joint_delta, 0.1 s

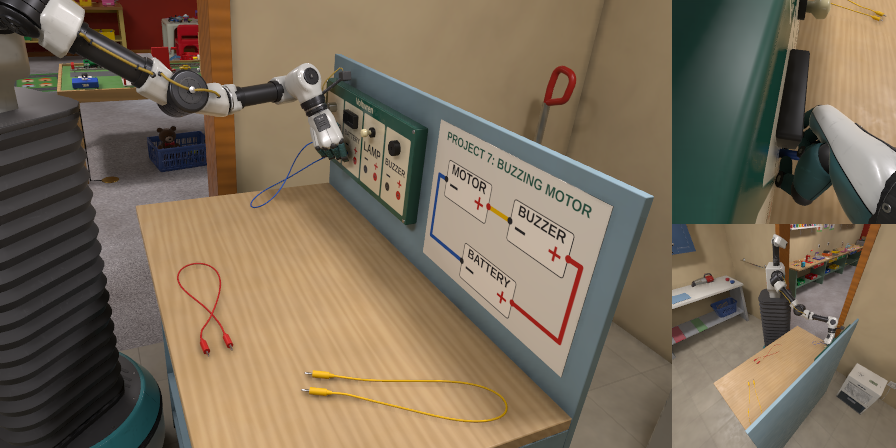R joints 43 30 44 -9 -82 135, 518 -635 968, 51 -20 -84, -74 -60 -31, 2, tips 13 34 105, 18 59 109, 7 45 62, -10 43 56, -22 42 51. Torso joints 445. Base. Camera -734 -1206 1464, 81 38 -45, 45 -89 5

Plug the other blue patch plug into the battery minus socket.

R491500516503489501511t503491502i499509499m500498507r500496504l501497503
